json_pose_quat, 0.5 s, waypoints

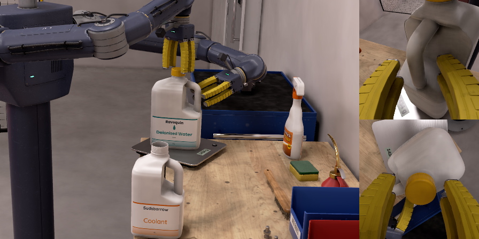R 452 263 294, 0 0 -100, -98 19 0, 67. L 510 311 196, -36 -87 -34, -92 39 0, 51. Camera 1586 -1298 760, -55 77 -32, 80 59 4
{"right": {"position": [0.452, 0.263, 0.294], "rotation": [0.000, -0.637, 0.771, 0.000], "gripper": 0.067}, "left": {"position": [0.510, 0.311, 0.196], "rotation": [0.477, 0.453, -0.682, 0.319], "gripper": 0.051}}

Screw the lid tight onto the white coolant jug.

{"right": {"position": [0.489, 0.209, 0.295], "rotation": [0.001, -0.786, 0.618, 0.000], "gripper": 0.066}, "left": {"position": [0.571, 0.330, 0.247], "rotation": [0.470, 0.498, -0.619, 0.385], "gripper": 0.050}}
